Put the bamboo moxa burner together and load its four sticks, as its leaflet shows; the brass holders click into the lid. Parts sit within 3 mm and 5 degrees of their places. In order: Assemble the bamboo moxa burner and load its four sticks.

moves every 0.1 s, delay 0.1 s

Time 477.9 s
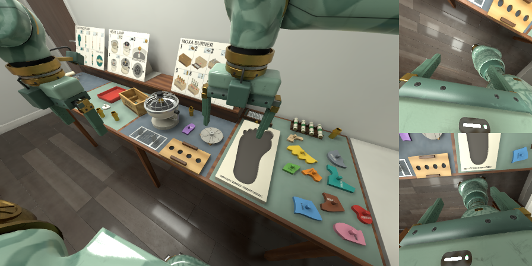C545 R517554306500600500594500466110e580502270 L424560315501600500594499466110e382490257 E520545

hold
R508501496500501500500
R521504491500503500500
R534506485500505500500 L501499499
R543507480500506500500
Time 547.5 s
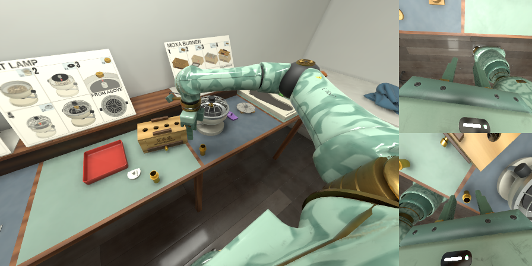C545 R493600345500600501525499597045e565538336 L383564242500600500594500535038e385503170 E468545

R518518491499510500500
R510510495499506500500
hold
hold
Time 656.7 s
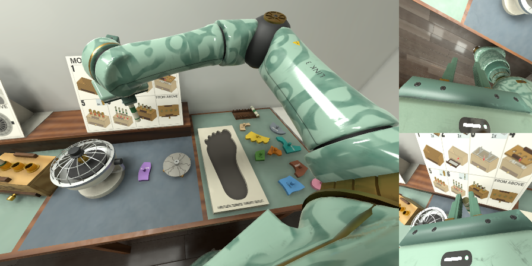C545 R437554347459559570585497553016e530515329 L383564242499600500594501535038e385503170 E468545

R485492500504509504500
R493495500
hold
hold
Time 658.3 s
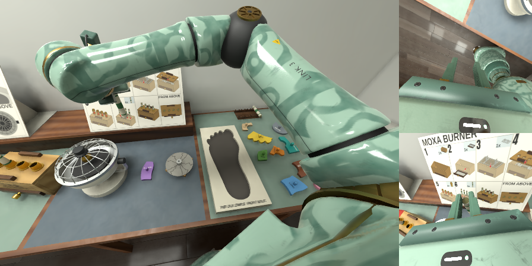C545 R430551347465552578591501541016e520514325 L383564242499600500594501535038e385503171 E468545

B514544522
R499499499500501500500 B516552527
B518556529
B518558529
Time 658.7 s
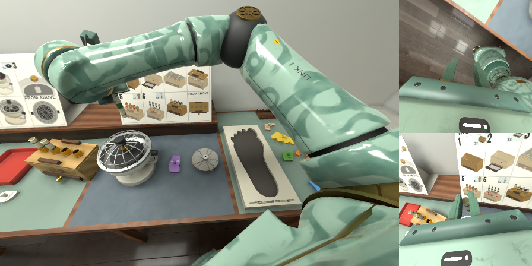C545 R430551347466552578591500540016e523514325 L383564242500600500594500535038e388503172 E468545

B518559530
B517555528
B516548524
B513540520
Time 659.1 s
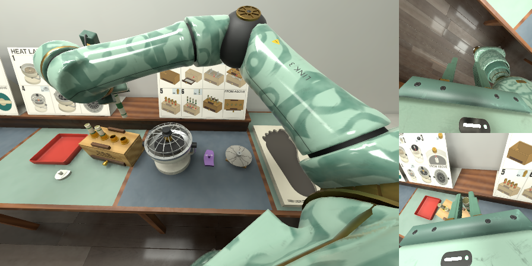C545 R430551347466552578592500540016e523514325 L383565242500600500594500535038e388503172 E468545

B509529515
B506517509
R504499500
hold
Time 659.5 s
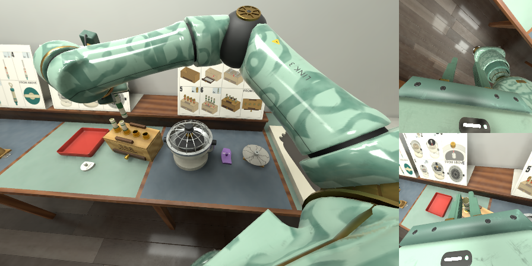C545 R430551347466552578592500540016e520514325 L383565242500600500594500535038e386503171 E468545

hold
hold
hold
hold
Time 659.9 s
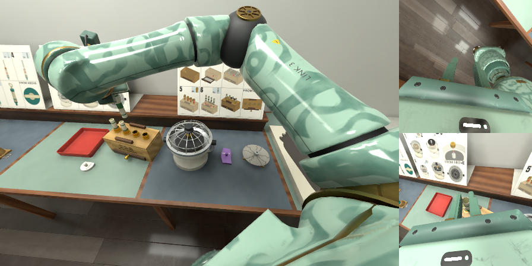C545 R430551347466552578591500540016e519514325 L383564242500600500594500535038e385503170 E468545

hold
R501511499
R501524499
R501535500
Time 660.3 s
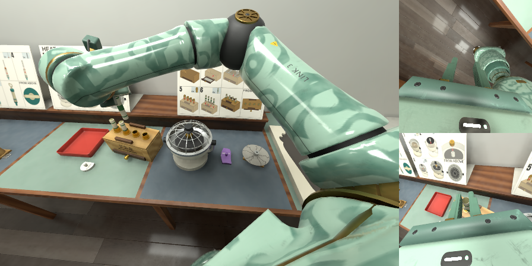C545 R430555347466552578592500540016e518514325 L383564242500600500594500535038e385503170 E468545

R502538500
R502533499
R502522499
R501512499
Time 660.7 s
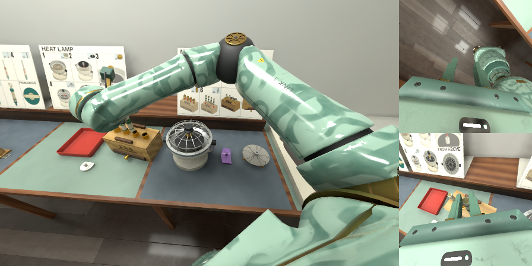C545 R431569347466552578592500540016e517523327 L383564242500600500594500535038e385503170 E468545

hold
hold
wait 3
R499499499
hold
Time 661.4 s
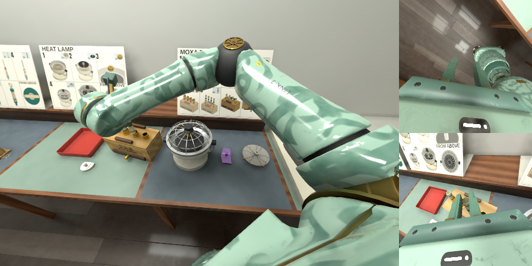C545 R431571347466552578592500540016e517525327 L383564242500600500594500535038e385503170 E468545

hold
hold
R498502509
R496505516500500499500
R498508512e498504500
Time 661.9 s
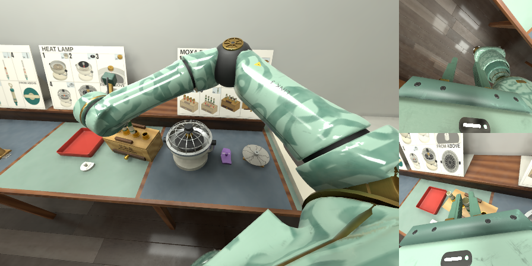C545 R430572349466552578592500540016e516525327 L383564242500600500594500535038e385503170 E468545

R499509504
R500509500
R501510499
R501513500
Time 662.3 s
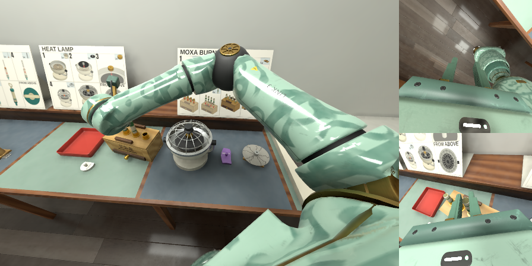C545 R429576352466553578592499540016e516527327 L383564242500600500594500535038e385503170 E468545

R500516500
R500519500
R501519500
R501516499
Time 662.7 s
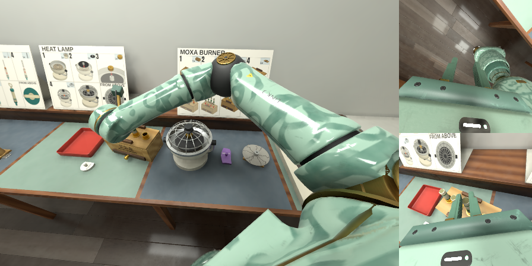C545 R429583352466553578592499540016e515532327 L383564242500600500594500535038e385503170 E468545

R500510499
R500505500
R501501500
hold
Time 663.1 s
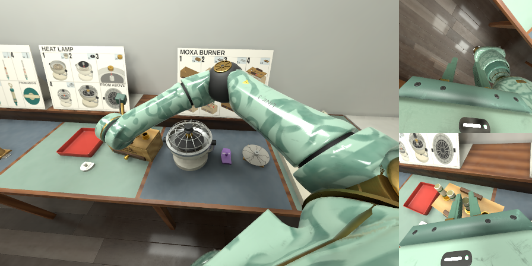C545 R429588352466553578592499540016e514535327 L383564242500600500594500535038e385503170 E468545

hold
R500499500499500500513
hold
hold
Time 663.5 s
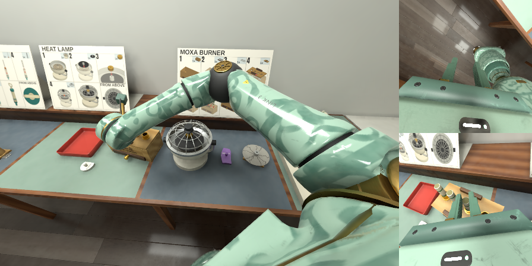C545 R429588352466553577591500540025e515535327 L383564242500600500594500535038e385503170 E468545

hold
R501498499e499496499
R503488494e502489500
R507476491500499499500e507483502
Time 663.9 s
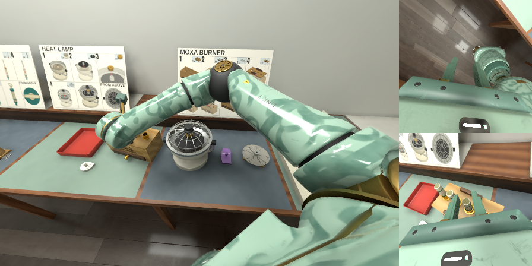C545 R429588352466553577592500540029e515534327 L383564242500600500594500535038e385503170 E468545

R514472496498493497500e522479508
R520474503495487494500
R524474506494485493500
R524474506494484492500
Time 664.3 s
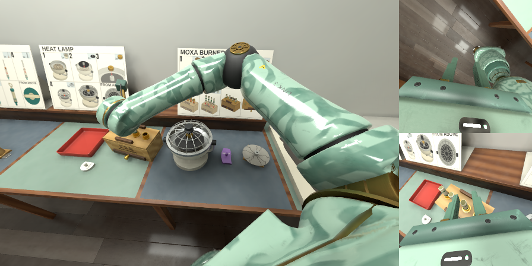C545 R435577351461558572587497549029e524526331 L383564242500600500594500535038e385503170 E468545

R524474506494484492500
R524474506494484493500
R525473506494484493500
R525474506494484492500
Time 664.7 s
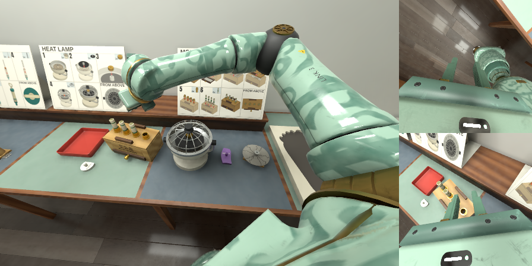C545 R446566354453568556572493569029e543520334 L383564242500600500594500535038e385503170 E468545

R525474506495484492500
R525475506495484492500
R527476506495484492500
R528476506495483492500
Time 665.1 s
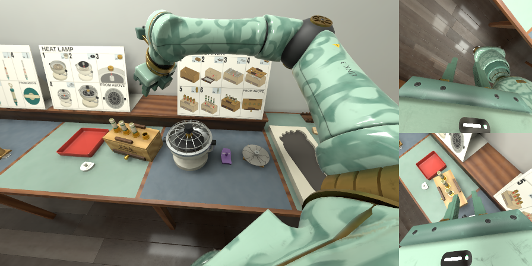C545 R456555356450578539552491585029e557517333 L383564242500600500594500535038e385503170 E468545

R530478506496483491500
R531479506497484491500
R532481506498484491500
R533483506498484491500
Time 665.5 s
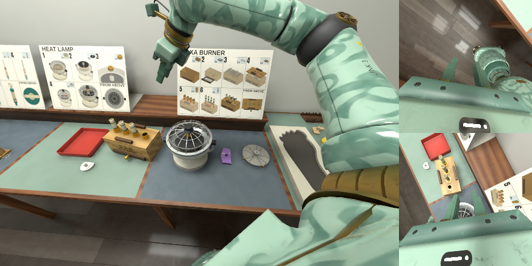C545 R469545359453585522528491596029e564515332 L383564242500600500594500535038e385503170 E468545

R534485506499484490500
R535486506500484490500
R536487506501484491500
R537488507501484491500
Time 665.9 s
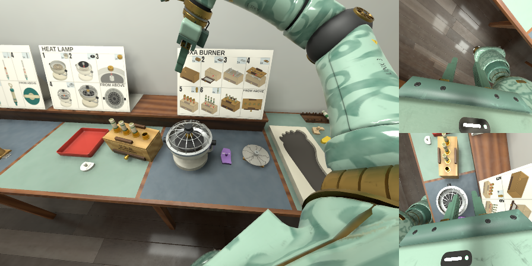C545 R484539362461592510503491600029e568514331 L383564242500600500594500535038e385503170 E468545

R538491507502484490500
R539493507503484490500
R540494507503484491500
R540496507504484491500
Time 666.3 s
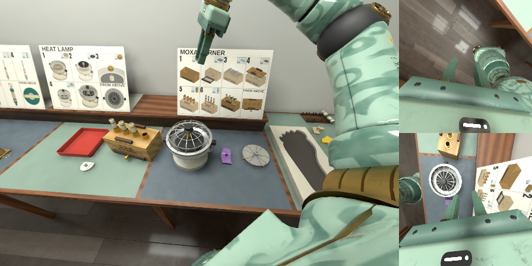C545 R500534365472596505477489597029e573512329 L383564242500600500594500535038e385503170 E468545

R540497507505484491500
R541498508505484491500
R540498508505484491500
R540497507506485491500e516497492
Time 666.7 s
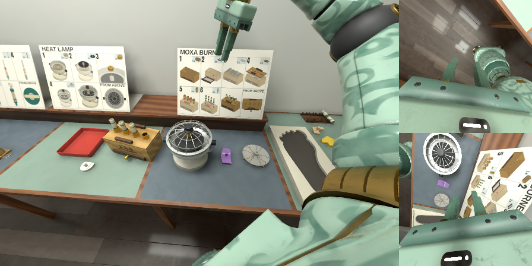C545 R520533369484598506450487586029e581513327 L383564242500600500594500535038e385503170 E468545

R540498507506485491500e518496490
R540497507505485491500e517497490
R540497508505484491500e516497490
R540498509506484491500e516500491
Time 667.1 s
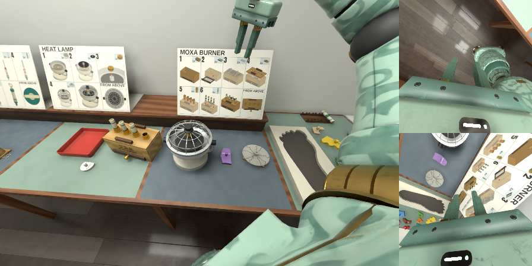C545 R535532372493599511432487572029e587512323 L383564242500600500594500535038e385503170 E468545

R538497510506485492500e515500491
R537496512506485492500e514503492
R535495514507485493500
R534495515507484494500
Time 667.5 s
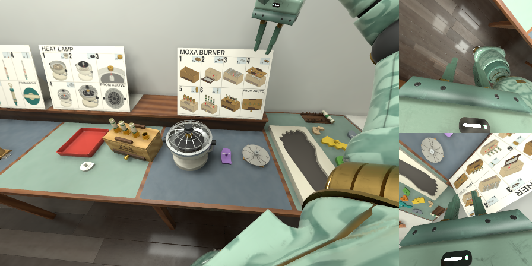C545 R552530377502598519415491553029e594513319 L383564242500600500594500535038e385503170 E468545

R533494517508484494500
R532493519508485494500
R531493521508485495500
R529492523509484496500
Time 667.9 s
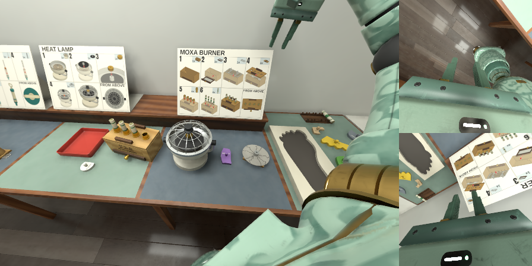C545 R567528384504595530405494530029e597518319 L383564242500600500594500535038e385503170 E468545

R527492524509484496500
R525491525509484497500
R523490527510484498500
R521490527510485498500
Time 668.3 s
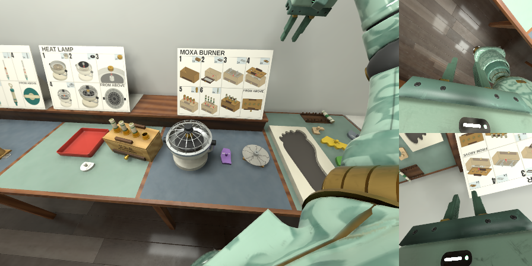C545 R579525395500591542400497505029e598521319 L383564242500600500594500535038e385503170 E468545

R516492523508488498500
R510494516506492499500
R505496509
R501498503502499500500
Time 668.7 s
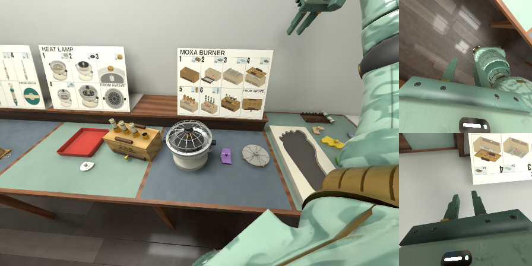C545 R586522405493586551401500486029e595521321 L383564242500600500594500535038e385503170 E468545

hold
R500499499
hold
B499497498
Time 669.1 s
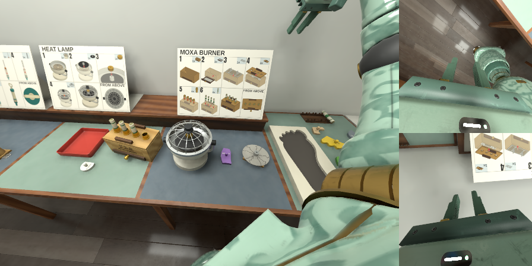C545 R586521406492585552401500485029e595521321 L383564242500600500594500535038e385503170 E468545

B497490495
B494482492
B492475488
B490470485
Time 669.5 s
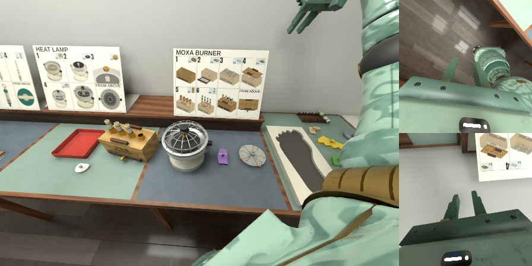C545 R586521406493585552401500485029e596521321 L383565242500600500594500535038e386503170 E468545

B488465483
B486460481
B485457479
B485455478
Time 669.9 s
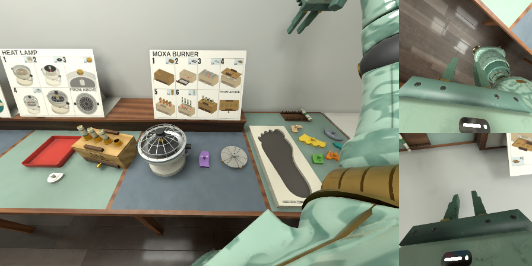C545 R586521406492585552401500485029e596521321 L383565242500600500594500535038e385503170 E468545

B484454478
B484456479
B486458479
B487460480
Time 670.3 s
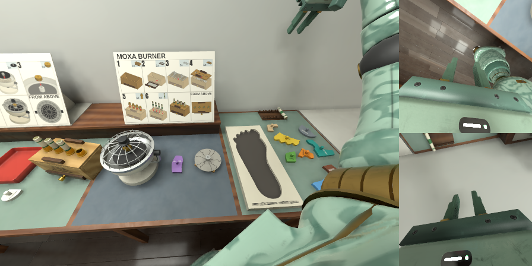C545 R586522406492585552401500485029e595521321 L383564242499600500594501535038e385503170 E468545

B488464483
B490470486
B492476488
B494483492
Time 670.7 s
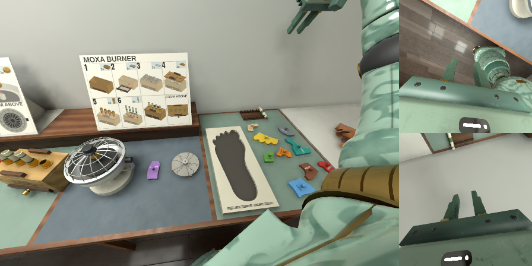C545 R586522406492585552401500485029e595521321 L383564242499600500594501535038e384503170 E468545

B497491496
hold
hold
hold
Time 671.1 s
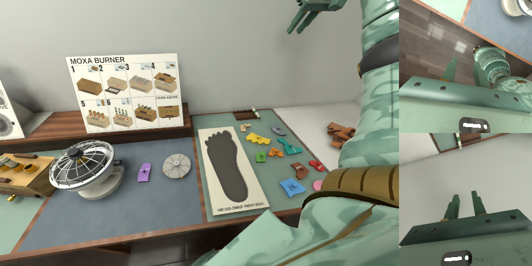C545 R586521406492585552401500485029e595521321 L383564242499600500594501535038e385503170 E468545

hold
hold
hold
hold
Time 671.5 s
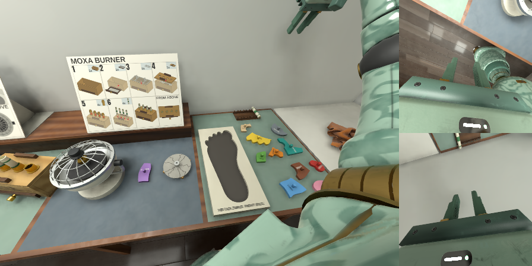C545 R586521406492585552401500485029e595521321 L383564242500600500594501535038e385503170 E468545

R500513499
R501529499
R501542500
R501549499
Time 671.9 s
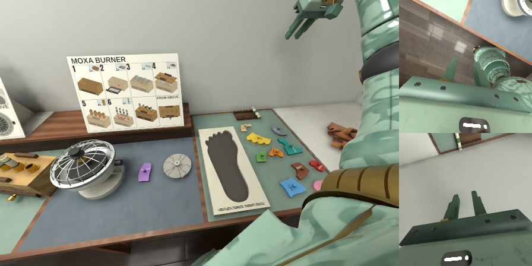C545 R586527406493585552401500485029e599525320 L383565242500600500594500535038e385503170 E468545

R500552499
R501553499
R501554499
R500553498500501501500
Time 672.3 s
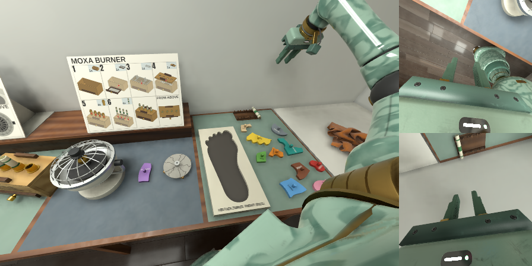C545 R587550405493585552401501485029e608535314 L383564242500600500594500535038e385503170 E468545

R500553498
R501554499
R501554499
R501553499
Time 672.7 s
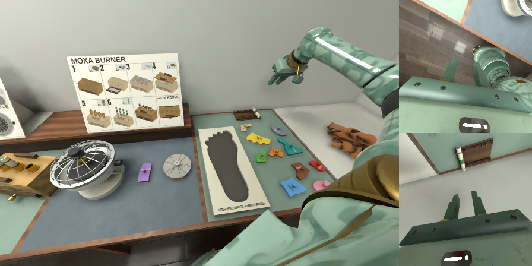C545 R587574405493585552401500486029e613539308 L383564242500600500594500535038e385503170 E468545

R501553499500500500500
R501553499
R500552499
R501550499500501500500
